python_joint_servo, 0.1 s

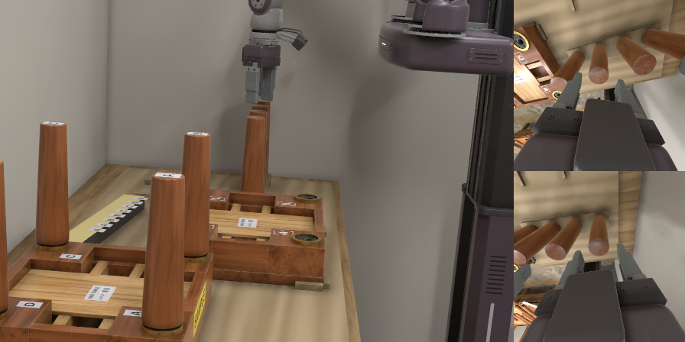R joints -3 29 38 93 1 20 0, 423 -168 1103, 0 1 -100, 5 -100 -1, 63. L joints -26 54 -5 109 -2 23 1, 426 11 1109, 0 1 -100, -44 -90 -1, 63. Torso joints 976. Base. Camera 344 2016 1391, 4 -97 -22, -100 -5 6
right.servo_j([-0.056, 0.500, 0.668, 1.619, 0.012, 0.356, -0.007])
right.gripper.move(0.063)
left.servo_j([-0.458, 0.947, -0.091, 1.898, -0.027, 0.395, 0.025])
left.gripper.move(0.063)
torso.move(0.976)
base.move(0.000, 0.000, 0.000)

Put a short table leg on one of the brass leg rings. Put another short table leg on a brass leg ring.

left.servo_j([-0.456, 0.953, -0.087, 1.896, -0.023, 0.382, 0.020])
